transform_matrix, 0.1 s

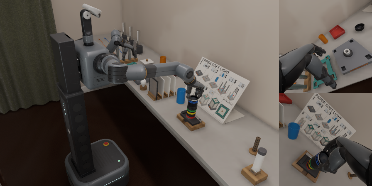R 438 -551 184, 0 1 -100, 100 0 0, 46, tips 17 16 123, 26 78 124, 6 78 124, -14 42 57. L 458 208 169, 0 0 -100, -100 0 0, 96, tips 17 13 122, 29 -106 123, 6 -107 125, -18 -107 121. Base. Camera -454 -1362 902, 47 72 -51, 84 -54 0
right matrix: -0.001 1.000 0.001 0.438 1.000 0.001 0.009 -0.551 0.009 0.001 -1.000 0.184; gripper: 0.046; thumb: 0.017 0.016 0.123; index: 0.026 0.078 0.124; middle: 0.006 0.078 0.124; ring: -0.014 0.042 0.057
left matrix: 0.000 -1.000 -0.001 0.458 -1.000 0.000 -0.001 0.208 0.001 0.001 -1.000 0.169; gripper: 0.096; thumb: 0.017 0.013 0.122; index: 0.029 -0.106 0.123; middle: 0.006 -0.107 0.125; ring: -0.018 -0.107 0.121
base: 0.000 0.000 0.000

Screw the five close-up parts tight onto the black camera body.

right matrix: 0.332 0.943 -0.002 0.437 0.943 -0.332 0.002 -0.553 0.001 -0.002 -1.000 0.181; gripper: 0.031; thumb: 0.018 0.028 0.122; index: 0.025 0.070 0.124; middle: 0.006 0.071 0.123; ring: -0.013 0.042 0.057
left matrix: 0.000 -1.000 -0.001 0.458 -1.000 0.000 0.000 0.207 0.000 0.001 -1.000 0.169
